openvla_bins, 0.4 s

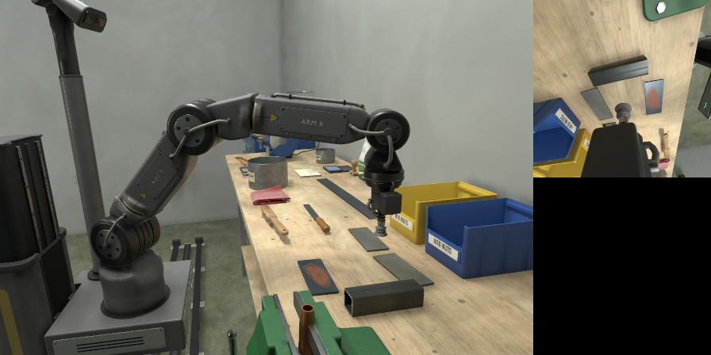R 216 107 662, 4 97 25, -99 8 -15, 40. Base. Camera 425, -4 -97 -24

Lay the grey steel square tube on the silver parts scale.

134 171 134 127 127 127 255 128 128 128
